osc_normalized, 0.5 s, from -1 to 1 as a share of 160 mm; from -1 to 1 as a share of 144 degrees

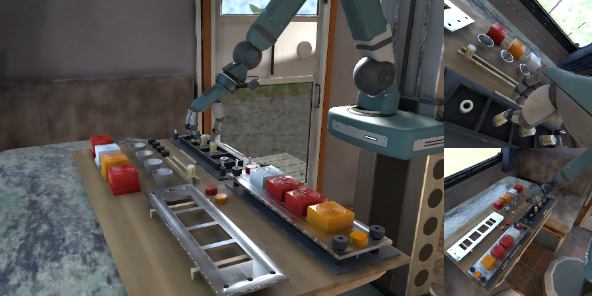R 540 -85 390, 0 0 -100, 98 -21 0, 20, tips 16 30 123, 24 65 125, 7 65 125. Base. Camera 941 862 681, -41 -86 -30, -90 43 0

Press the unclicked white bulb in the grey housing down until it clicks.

[0.000, 0.000, -0.040, 0.000, 0.000, 0.000, 0.50, -0.007, -0.005, 0.007, 0.000, 0.000, 0.000, 0.000, 0.000, 0.000, 0.000, 0.000, 0.000]
